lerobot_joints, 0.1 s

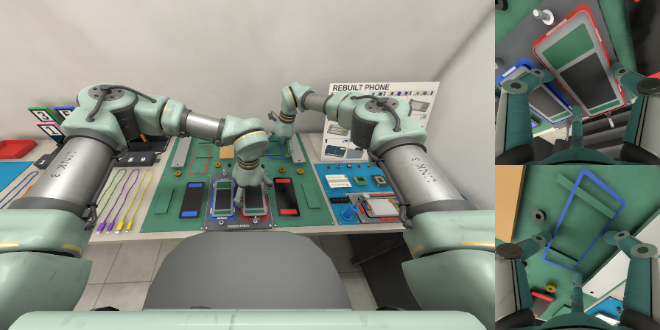R joints 93 14 -111 50 -97 88 -86, 649 -137 17, 0 7 -100, 4 -100 -7, 88, tips 0 -52 147, 45 26 146, -45 26 147. L joints 96 13 -104 109 -115 91 -21, 411 -2 34, -1 1 -100, 2 -100 -1, 88, tips 0 62 146, 39 -25 146, -40 -24 146. Torso joints 287. Base. Head 0 48. Camera 106 0 517, 67 0 -75, 0 -100 0
{"right_j1.pos": 92.6, "right_j2.pos": 14.1, "right_j3.pos": -111.1, "right_j4.pos": 49.7, "right_j5.pos": -96.7, "right_j6.pos": 88.0, "right_j7.pos": -85.7, "right_grip.pos": 62, "right_thumb_x.pos": 0.0, "right_thumb_y.pos": -52.3, "right_thumb_z.pos": 146.8, "right_index_x.pos": 45.2, "right_index_y.pos": 26.5, "right_index_z.pos": 146.3, "right_middle_x.pos": -44.9, "right_middle_y.pos": 25.8, "right_middle_z.pos": 146.5, "left_j1.pos": 96.0, "left_j2.pos": 12.5, "left_j3.pos": -104.3, "left_j4.pos": 108.5, "left_j5.pos": -115.1, "left_j6.pos": 90.9, "left_j7.pos": -20.8, "left_grip.pos": 62, "left_thumb_x.pos": 0.0, "left_thumb_y.pos": 62.0, "left_thumb_z.pos": 146.1, "left_index_x.pos": 39.0, "left_index_y.pos": -25.3, "left_index_z.pos": 146.4, "left_middle_x.pos": -40.3, "left_middle_y.pos": -24.2, "left_middle_z.pos": 146.4, "t1.pos": 286.8, "forward.pos": 0.0, "left.pos": 0.0, "turn_left.pos": 0.0, "pan.pos": 0.0, "tilt.pos": 48.0}

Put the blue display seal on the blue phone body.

{"right_j1.pos": 92.5, "right_j2.pos": 14.2, "right_j3.pos": -111.1, "right_j4.pos": 49.6, "right_j5.pos": -96.6, "right_j6.pos": 87.9, "right_j7.pos": -85.8, "right_grip.pos": 62, "right_thumb_x.pos": 0.0, "right_thumb_y.pos": -52.7, "right_thumb_z.pos": 146.6, "right_index_x.pos": 44.6, "right_index_y.pos": 26.3, "right_index_z.pos": 146.5, "right_middle_x.pos": -45.2, "right_middle_y.pos": 26.3, "right_middle_z.pos": 147.1, "left_j1.pos": 95.9, "left_j2.pos": 12.6, "left_j3.pos": -104.3, "left_j4.pos": 108.5, "left_j5.pos": -115.1, "left_j6.pos": 90.9, "left_j7.pos": -20.9, "left_grip.pos": 51, "left_thumb_x.pos": 0.0, "left_thumb_y.pos": 48.2, "left_thumb_z.pos": 146.4, "left_index_x.pos": 33.9, "left_index_y.pos": -14.7, "left_index_z.pos": 145.4, "left_middle_x.pos": -37.6, "left_middle_y.pos": -16.2, "left_middle_z.pos": 145.5, "t1.pos": 286.8, "forward.pos": 0.0, "left.pos": 0.1, "turn_left.pos": 0.0, "pan.pos": 0.0, "tilt.pos": 48.0}
